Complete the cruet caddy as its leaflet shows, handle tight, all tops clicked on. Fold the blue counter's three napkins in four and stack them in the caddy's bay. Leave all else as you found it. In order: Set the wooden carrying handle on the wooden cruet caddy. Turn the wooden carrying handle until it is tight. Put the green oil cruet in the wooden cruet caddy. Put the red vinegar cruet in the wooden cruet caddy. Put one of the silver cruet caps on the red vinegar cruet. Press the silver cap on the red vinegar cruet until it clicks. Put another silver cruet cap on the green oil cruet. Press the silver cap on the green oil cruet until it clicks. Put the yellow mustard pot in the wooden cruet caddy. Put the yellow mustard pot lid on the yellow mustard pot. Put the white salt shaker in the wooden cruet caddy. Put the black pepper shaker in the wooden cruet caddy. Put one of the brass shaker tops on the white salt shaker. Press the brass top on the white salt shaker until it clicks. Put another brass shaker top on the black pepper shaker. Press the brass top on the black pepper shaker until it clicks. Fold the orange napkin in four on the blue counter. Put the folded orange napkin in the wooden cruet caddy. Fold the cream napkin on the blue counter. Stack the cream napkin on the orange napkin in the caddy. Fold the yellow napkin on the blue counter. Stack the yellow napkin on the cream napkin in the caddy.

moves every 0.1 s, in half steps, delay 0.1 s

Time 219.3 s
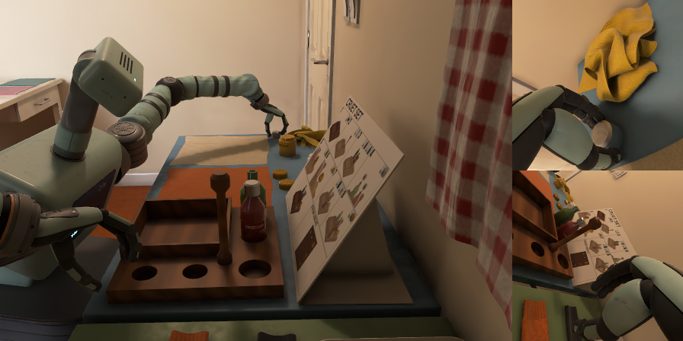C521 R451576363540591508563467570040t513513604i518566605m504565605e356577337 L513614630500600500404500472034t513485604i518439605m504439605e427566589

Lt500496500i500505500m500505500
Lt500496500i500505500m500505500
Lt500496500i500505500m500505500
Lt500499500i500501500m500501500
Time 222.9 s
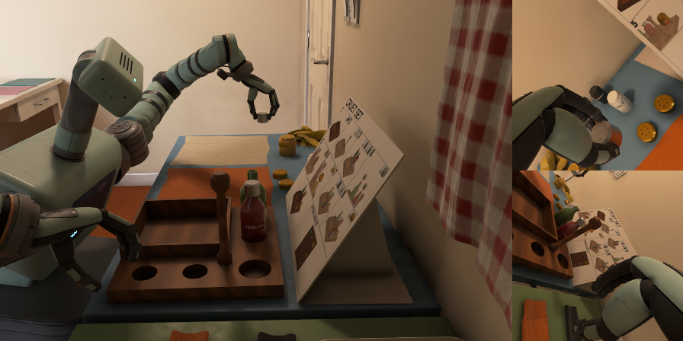C521 R451576363540591508563467570040t513513604i518566605m504565605e356577337 L500574536500600501400500509024t513480604i518444605m503444605e430561587

L488490407499510499500
L488490410499510499500t500484496i499512497e563488470
L488492410499510501500e563484464
L489492408499508501500
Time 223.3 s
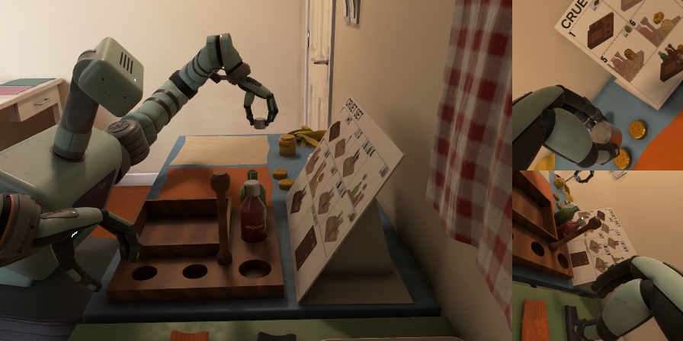C521 R451576363540591508563467570040t513513604i518566605m504565605e356577337 L498573515500600500401500517024t512480604i518444606m503444605e444559580

L490494410500508500500
L489494408499510499500
L489496408499508499500
L488494410500508500500
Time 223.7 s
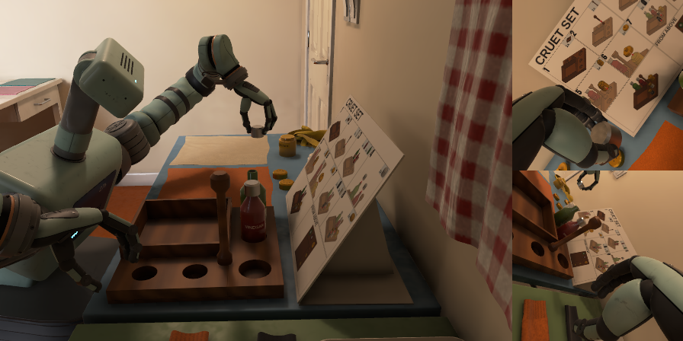C521 R451576363540591508563467570040t513513604i518566605m504565605e356577337 L497572495500600501403500522024t512480604i518444606m503444605e458554568

L488494410499510501500
L490494410497508500500
L490496412499508499500
L489500422499508499500
